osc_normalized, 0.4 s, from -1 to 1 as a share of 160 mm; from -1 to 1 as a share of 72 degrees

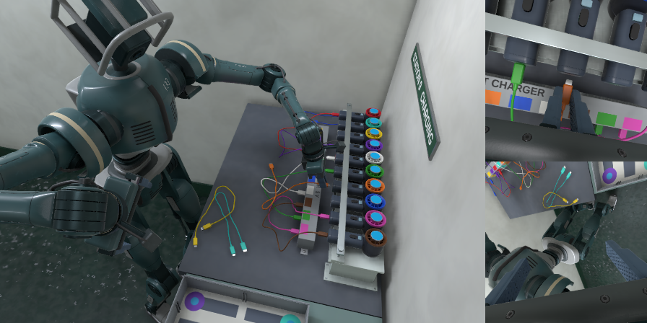R 355 -313 469, -28 52 -81, 14 -81 -57, 110. L 553 273 123, 34 10 -94, 30 -95 0, 12. Base. Camera 753 -563 1012, -38 61 -69, 85 52 -1

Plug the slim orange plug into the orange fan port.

[0.000, 0.000, 0.000, 0.000, 0.000, 0.000, -1.00, 0.044, 0.017, -0.002, 0.000, 0.000, 0.000, 1.00, 0.000, 0.000, 0.000]
